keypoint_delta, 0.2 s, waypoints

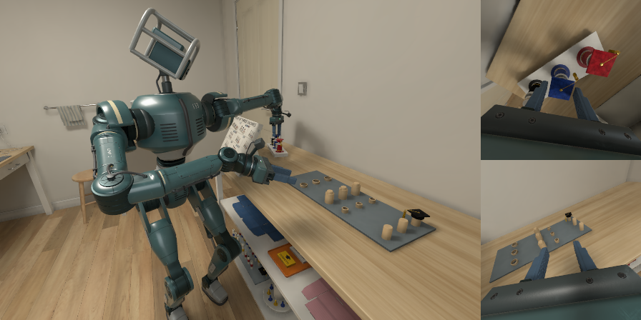R 143 293 628, 94 34 6, 5 3 -100, 48. L 235 357 1463, 0 100 0, -66 0 -75, 50. Base. Camera 484, -2 34 94, 100 5 0

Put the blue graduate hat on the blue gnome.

R500500500 L501491499499499500499499500 B500500500
